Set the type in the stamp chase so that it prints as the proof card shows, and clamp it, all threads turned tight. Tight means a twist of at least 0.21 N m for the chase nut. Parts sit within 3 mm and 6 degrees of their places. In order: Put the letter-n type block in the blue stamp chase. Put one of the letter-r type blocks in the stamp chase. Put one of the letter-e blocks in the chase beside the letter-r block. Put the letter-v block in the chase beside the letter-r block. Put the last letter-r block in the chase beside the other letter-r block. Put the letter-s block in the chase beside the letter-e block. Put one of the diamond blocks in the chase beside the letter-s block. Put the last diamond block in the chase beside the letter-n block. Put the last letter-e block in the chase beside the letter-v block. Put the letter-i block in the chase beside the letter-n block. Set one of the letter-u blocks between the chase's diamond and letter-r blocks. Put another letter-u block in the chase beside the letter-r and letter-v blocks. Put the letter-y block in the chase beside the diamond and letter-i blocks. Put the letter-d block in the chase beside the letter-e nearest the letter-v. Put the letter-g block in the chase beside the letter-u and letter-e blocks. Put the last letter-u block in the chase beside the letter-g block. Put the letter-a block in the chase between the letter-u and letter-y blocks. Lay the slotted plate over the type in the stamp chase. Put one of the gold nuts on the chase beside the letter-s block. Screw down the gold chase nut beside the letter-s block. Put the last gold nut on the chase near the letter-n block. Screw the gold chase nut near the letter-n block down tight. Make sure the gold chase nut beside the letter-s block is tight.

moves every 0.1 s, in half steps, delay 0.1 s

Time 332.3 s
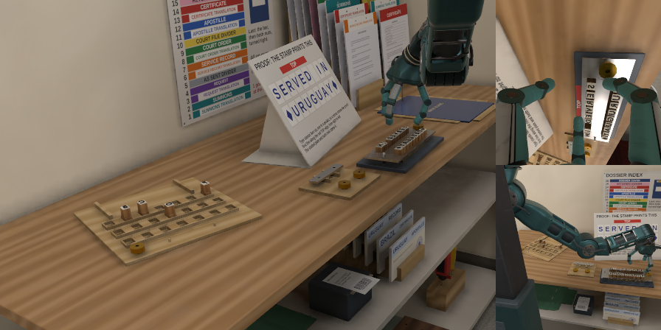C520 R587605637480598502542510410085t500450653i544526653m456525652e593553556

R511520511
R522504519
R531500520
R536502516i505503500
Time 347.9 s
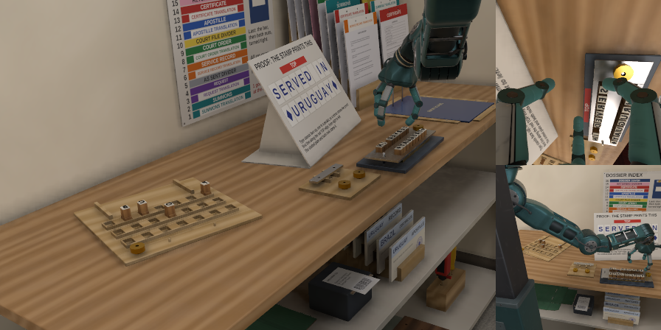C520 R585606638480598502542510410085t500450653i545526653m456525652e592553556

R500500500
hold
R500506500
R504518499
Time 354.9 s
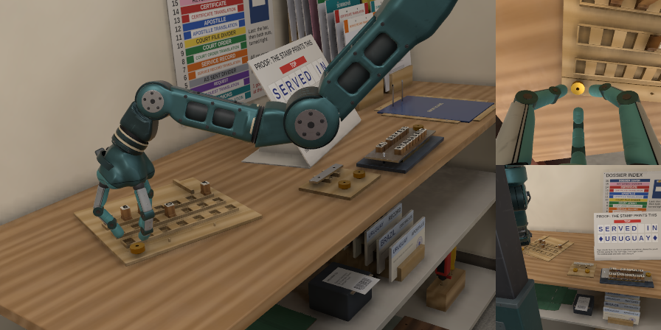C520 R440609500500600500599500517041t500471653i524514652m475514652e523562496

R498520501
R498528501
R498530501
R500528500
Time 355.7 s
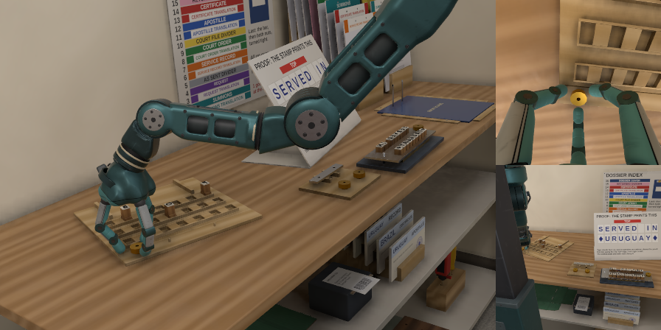C520 R440617500500600500599500517041t500471653i524514652m475514652e523562496

hold
hold
Rt500505500i496498500m504498500
hold
Rt500505500i496498500m504498500
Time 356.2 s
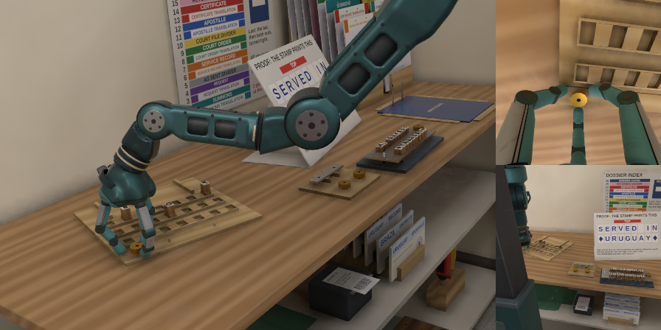C520 R440618500500600500599500517040t500472653i524514652m476514652e523562496

Rt500505500i496498500m504498500
Rt500505500i496498500m504498500
Rt500505500i496498500m504498500
Rt500505500i496498500m504498500
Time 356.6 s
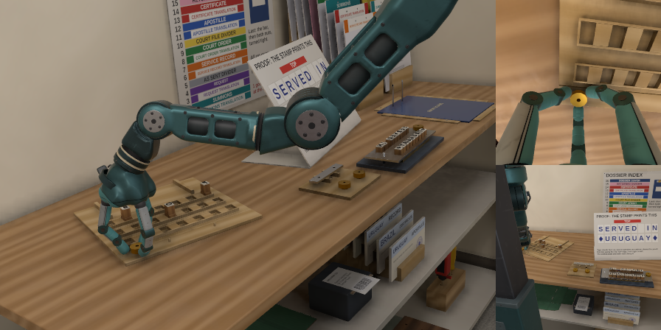C520 R440618500500600500599500517026t500480653i519511652m481511652e523563496

Rt500501500i499499500m501499500
Rt500504498i494497497m506497497
Rt500508496i490494495m510494495
Rt500510495i487493493m513493493
hold
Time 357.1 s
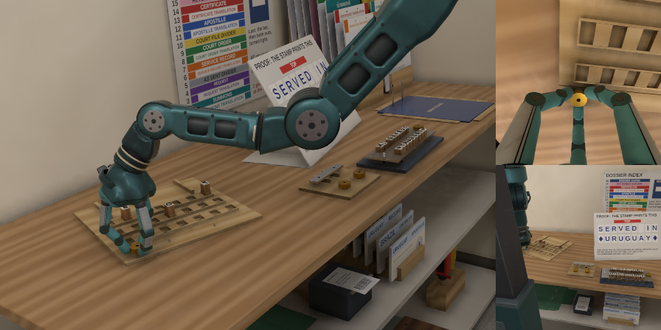C520 R440618500500600500599500517023t500482653i517510652m482510652e523563496

hold
hold
R500494500
R500482500e500484500
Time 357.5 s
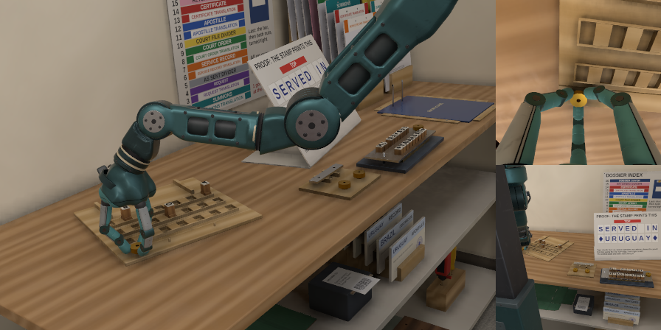C520 R440617500500600500599500517022t500482652i516509652m482510652e523563496

R500466500e500466500
R500452500e500456500
R502448499e500456500
R502450499e500456500
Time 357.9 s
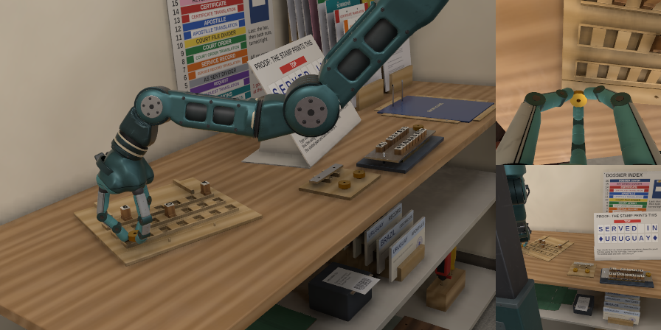C520 R440608500500600500599500517022t500482652i516509652m482510652e523555496

R500454500e500456500
R500458500e500458500
R500462500e500458500
R500470500e500458500
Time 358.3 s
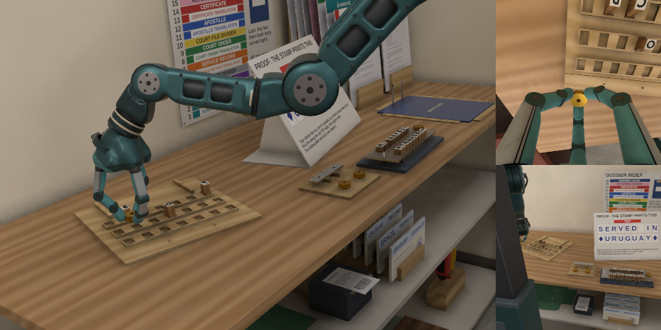C520 R440600500500600500599500517022t500482652i516509652m482510652e523548496

Re500474500
hold
Ri489494495
hold
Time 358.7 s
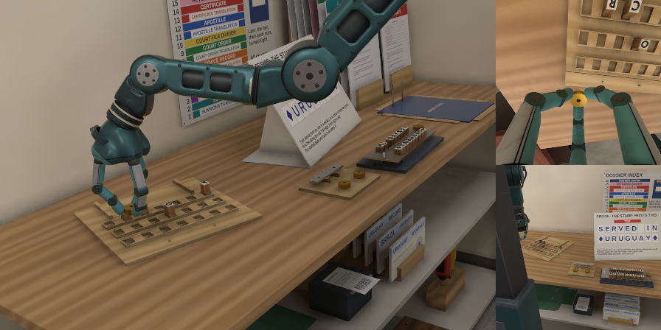C520 R440598500500600500599500517022t500482652i516509652m482510652e523542496

hold
R520494514
R543490531
R569492549
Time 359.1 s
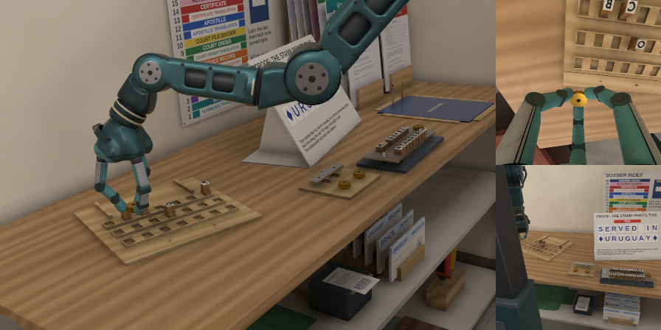C520 R442597502500600500599500517022t500482652i517510652m482510652e524544496

R584496560500502500500
R591500566
R592502568499502498500
R591504566499502498500
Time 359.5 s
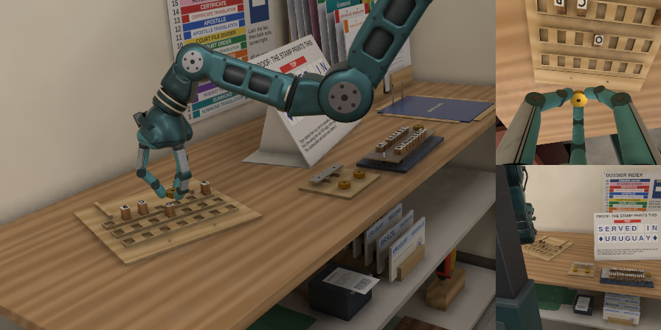C520 R460596514499600500599501516022t500482652i517510652m482510652e538553500

R593504566499502498500
R591504566499502498500
R591504566501504497500
R592504568
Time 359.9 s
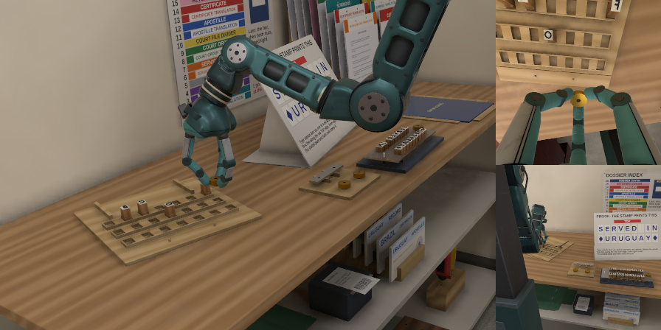C520 R479597527499600500599501514022t500482652i517510652m482510652e553559502

R591504566
R590502565500502500500
R591502566500504500500
R591504566499504498500i488495494
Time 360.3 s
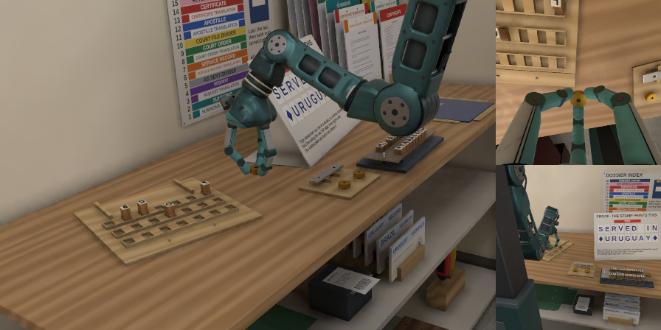C520 R499598540499600500599501513022t500482652i517510652m482510652e564562503

R591504566i488495494
R591504566501502497500i488495494
R590504565501504497500i489495495
R590504565i489495495
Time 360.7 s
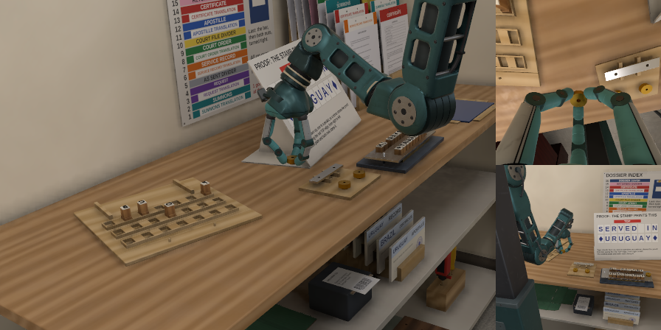C520 R521599555499600500600501510022t500482652i516509652m482510652e572563504

R591502566499502498500i489495495
R591502566499502498500i489495495
R591504566i489495495
R591502566502504499500i489495495
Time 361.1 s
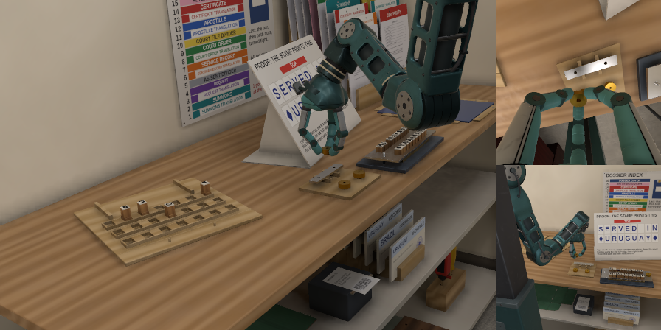C520 R540599568499600499600501509022t500482652i516509652m482510652e575562510

R591502566i489495495
R591502566i489495495
R588504565499502498500i489495495
R582506559i489495495
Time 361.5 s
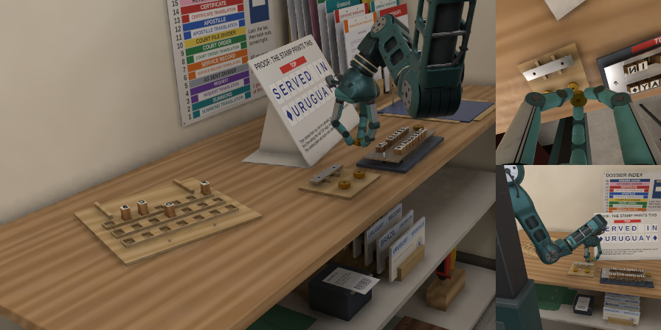C520 R557600580499600500600501507022t500482652i516509652m482510652e578560516

R570510551i488495495
R553514538i488495495
R538516527i488495494
R520510514i488495494
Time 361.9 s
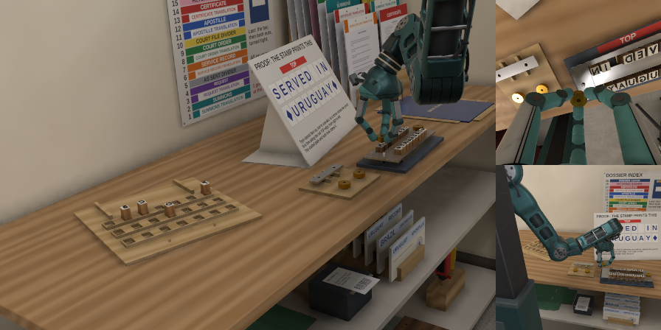C520 R571603589499600499600501506022t500482652i516510652m482510652e583557526

Ri488496494
Ri489496494m513493493
Ri489496495
R497502499i488496495
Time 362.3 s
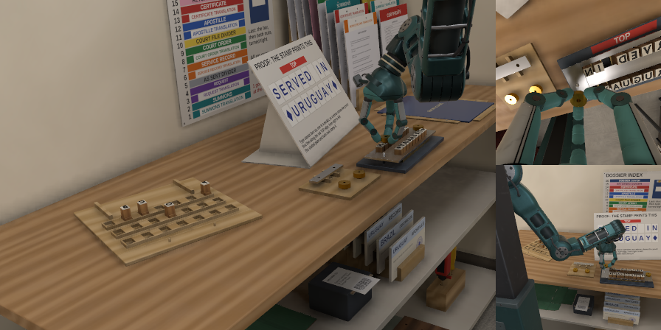C520 R573603591499600500600501506022t500482652i517510651m482510652e584556527

R496512501499500498500i488496495m512493494
R494520502i488496495
R496522501i488496495
R498520501i488496495
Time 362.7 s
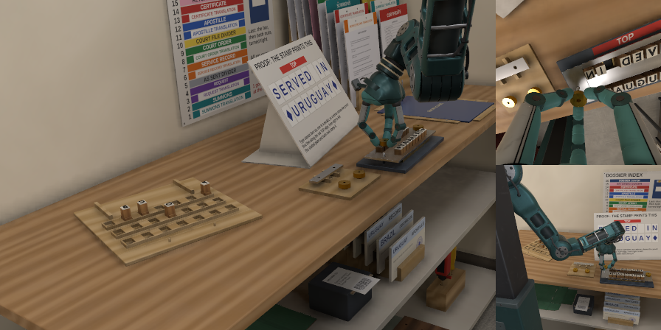C520 R572606591500600499600500506022t500482652i517510652m482510652e584556527

R500516500i488496495
R500510500i488496495
R500508500i488496495
R500508500i488496495
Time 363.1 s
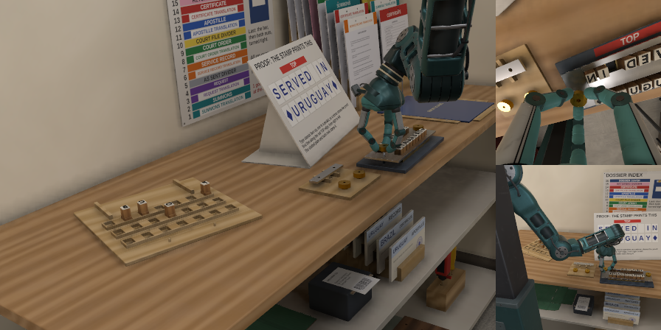C520 R572609591500600499600500506022t500482652i517510652m482510652e584556527

R500508500i488496495
R500506500i488496495
Ri488496495
Ri488496495
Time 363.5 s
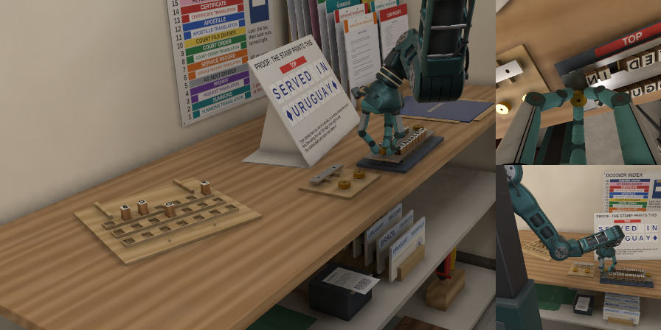C520 R572611591500600499600500506022t500482652i517510652m482510652e583556527

R500500500i488496495
Ri488496495
Ri488496495
R500504500i488496495
R500506500500504500500i488496495
R500504500500516500500i488496495
R502502499500530500500i488496495
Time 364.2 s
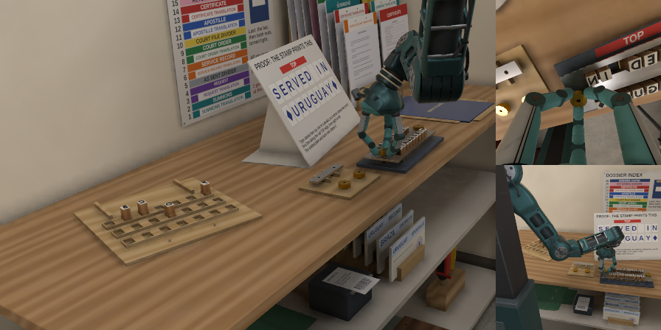C520 R572612591500600499600500504022t500482652i516509652m482510652e583556527

R502502499500538500500i488496495
R502500499500536500500i488497495
R500500500500522500500i488497495m513493493
Ri488497495
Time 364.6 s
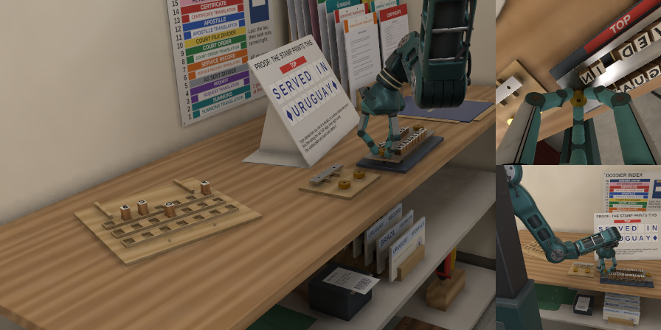C520 R572612591500600499598500480022t500482652i516510652m482510652e583558523

R500502500500502500500i488497495
Ri488497495m513493494
Ri488497495
Rt500506498i491497497m510495496
R502500499t500502499i497499499m503498499
R502498499t500499500i501500500m499500500
R500498500t500499500i501501500
R500496500t500499500i502501500m498501500
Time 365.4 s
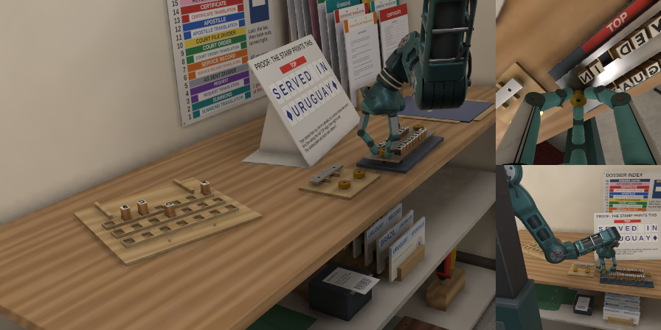C520 R572612591500600499598500478024t500481652i517510652m482511652e583558522

R500492500t500498500i502501500
R500488500t500493500i505503500m495503500
R500482500t500487500i510506500m490506500
R502478499t500484500i514508500m486508500
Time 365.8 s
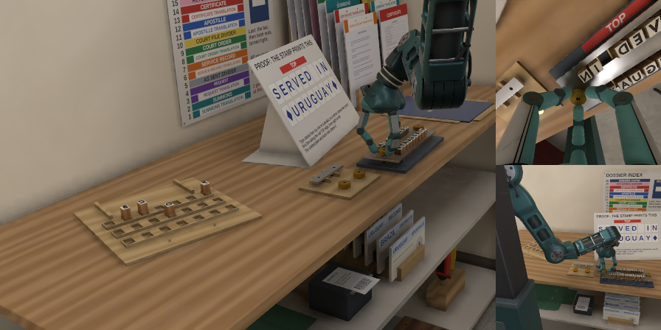C520 R572610591500600499598500478030t500478652i520511652m479512652e583558522

R509472501499498496500t500483500i516509500m484509500
R521466499499494492500t500483500i516509500m484509500
R544470498499490485500t500487500i512507500
R563478496499486481500
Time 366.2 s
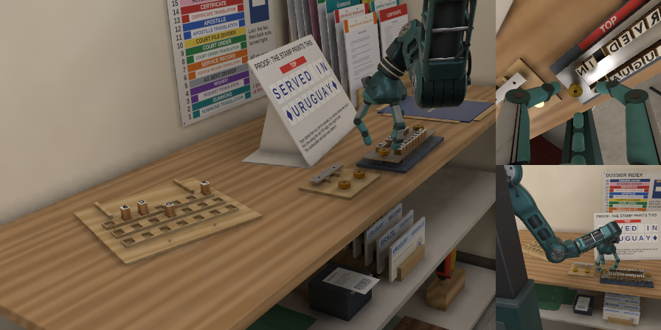C520 R575604591504600499598496481075t500454653i539522652m460523652e584558524

R567490496499486479500m498501500
R561502497497488482500
R542516497497490486500
R523522500499494492500
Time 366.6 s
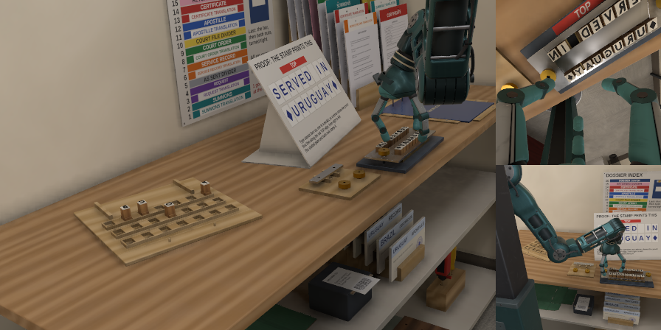C520 R587602590516599498598484489084t500450653i544525652m457525652e586557525

R508516499
hold
R500500500499500498500
hold
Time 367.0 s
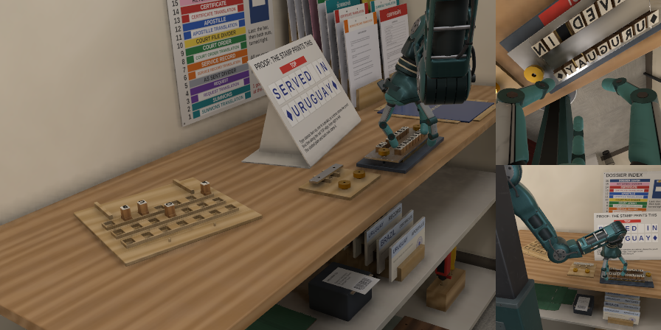C520 R591605589519598498598481492084t500450653i544525652m457525652e586557525

hold
R497512499
R495524498
R489520487
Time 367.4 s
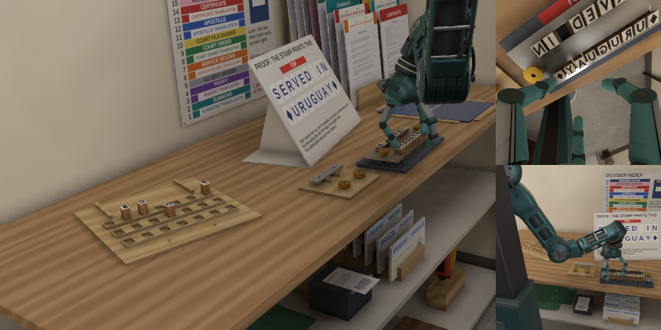C520 R590606590520598498598480492084t500450653i544525652m457525652e586557525

R482506479
R473500478
R464500484
R461500498t500494500
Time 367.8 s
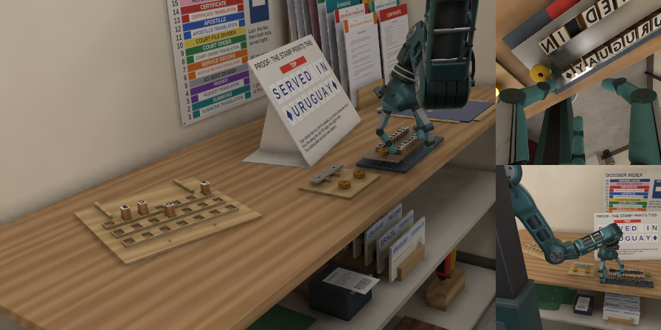C520 R587608586520598498598480492081t500454652i544525652m456525652e584559521

R463500514t500492500
R475500531t500491500
R489498540t500493500
R506498540
